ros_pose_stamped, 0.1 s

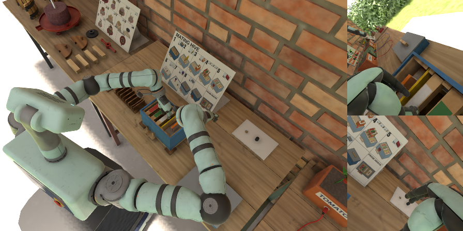R 476 -336 256, 0 0 -100, 92 -38 0, 81, tips 13 -10 103, 18 89 104, 3 90 105. L 490 -135 144, 0 -2 -100, 26 97 -2, 12, tips 12 -23 104, 13 -57 105, 5 -38 53. Base. Camera 14 -480 1071, 45 28 -85, 53 -85 0
right_pose: {position: {x: 0.4761, y: -0.3363, z: 0.2564}, orientation: {x: 0.832, y: 0.555, z: 0.001, w: 0.001}}
right_gripper: {position: 0.0806}
right_thumb: {thumb_x: 0.0126, thumb_y: -0.0104, thumb_z: 0.1033}
right_index: {index_x: 0.0178, index_y: 0.0890, index_z: 0.1043}
right_middle: {middle_x: 0.0034, middle_y: 0.0896, middle_z: 0.1053}
left_pose: {position: {x: 0.4898, y: -0.1355, z: 0.1445}, orientation: {x: 0.131, y: 0.991, z: -0.012, w: 0.001}}
left_gripper: {position: 0.0117}
left_thumb: {thumb_x: 0.0122, thumb_y: -0.0230, thumb_z: 0.1044}
left_index: {index_x: 0.0125, index_y: -0.0568, index_z: 0.1051}
left_middle: {middle_x: 0.0052, middle_y: -0.0380, middle_z: 0.0527}
base: {forward: 0.0000, left: 0.0000, turn_left: 0.000}

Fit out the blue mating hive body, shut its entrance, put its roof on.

right_pose: {position: {x: 0.4758, y: -0.3364, z: 0.2565}, orientation: {x: 0.832, y: 0.555, z: 0.001, w: 0.001}}
left_pose: {position: {x: 0.4896, y: -0.1271, z: 0.1679}, orientation: {x: 0.131, y: 0.991, z: -0.015, w: 0.003}}
left_gripper: {position: 0.0128}
left_thumb: {thumb_x: 0.0122, thumb_y: -0.0211, thumb_z: 0.1044}
left_index: {index_x: 0.0125, index_y: -0.0562, index_z: 0.1051}
left_middle: {middle_x: 0.0052, middle_y: -0.0370, middle_z: 0.0567}
base: {forward: 0.0000, left: -0.0001, turn_left: 0.000}
